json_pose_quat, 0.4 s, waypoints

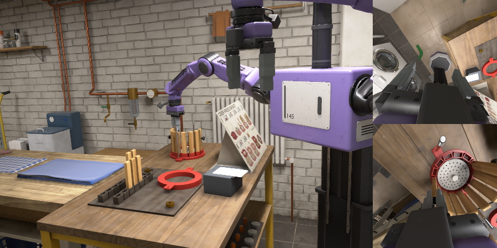R 195 -809 138, 0 1 -100, -22 98 1, 11. L 537 210 436, 0 0 -100, 0 -100 0, 94. Base. Camera 1006 772 494, -48 -86 -19, -87 49 -6
{"right": {"position": [0.195, -0.809, 0.138], "rotation": [0.002, -0.109, 0.994, 0.004], "gripper": 0.011}, "left": {"position": [0.537, 0.210, 0.436], "rotation": [0.000, 1.000, 0.000, 0.000], "gripper": 0.094}, "base": [0.000, 0.000, 0.000]}

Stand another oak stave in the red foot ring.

{"right": {"position": [0.195, -0.809, 0.126], "rotation": [0.002, -0.113, 0.994, 0.003], "gripper": 0.000}, "left": {"position": [0.537, 0.211, 0.436]}}
